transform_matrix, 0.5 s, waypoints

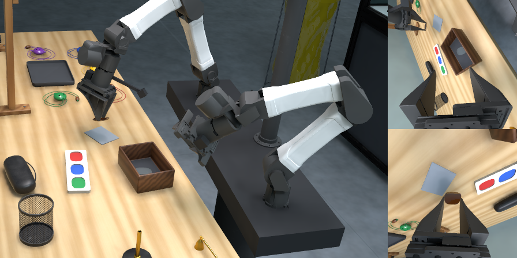R 453 -149 87, 33 2 -95, 55 81 21, 33. L 277 126 170, 52 -51 -69, -64 30 -71, 72. Camera 761 1436 994, -31 -81 -50, -95 29 12
right matrix: -0.769 0.550 0.325 0.453 0.588 0.808 0.024 -0.149 -0.250 0.210 -0.945 0.087; gripper: 0.033
left matrix: -0.567 -0.642 0.516 0.277 -0.805 0.297 -0.514 0.126 0.177 -0.707 -0.685 0.170; gripper: 0.072

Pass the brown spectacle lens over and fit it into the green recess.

right matrix: -0.718 0.693 0.071 0.445 0.642 0.619 0.453 -0.100 0.270 0.371 -0.889 0.118; gripper: 0.031
left matrix: -0.690 -0.296 0.660 0.343 -0.723 0.316 -0.614 0.090 -0.027 -0.901 -0.432 0.166
